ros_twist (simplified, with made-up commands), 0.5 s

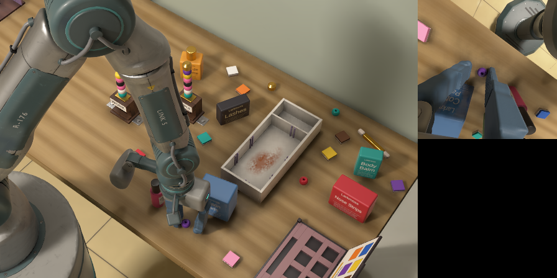R 323 -184 17, 0 0 -100, -35 94 0, 32. Base. Camera -119 -652 1176, 44 39 -81, 66 -75 0

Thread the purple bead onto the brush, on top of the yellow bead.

twist: {linear: {x: 0.000, y: -0.002, z: -0.008}, angular: {x: 0.00, y: 0.00, z: 0.00}}
gripper: {position: 0.014}
cmd_vel: {linear: {x: 0.000, y: 0.000}, angular: {z: 0.000}}
